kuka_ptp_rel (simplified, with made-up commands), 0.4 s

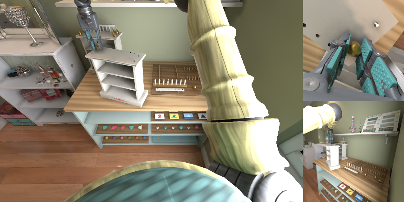R joints 124 16 58 68 -52 -85 -122, 883 -43 334, 0 0 -100, 29 96 0, 21. Torso joints 515. Base. Camera 123 -34 614, 62 -29 -73, -42 -91 0

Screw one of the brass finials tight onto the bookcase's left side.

PTP_REL {A1 2.40, A2 -1.81, A3 -5.34, A4 -0.19, A5 4.70, A6 2.32, A7 31.69}
GRIP(16.4)
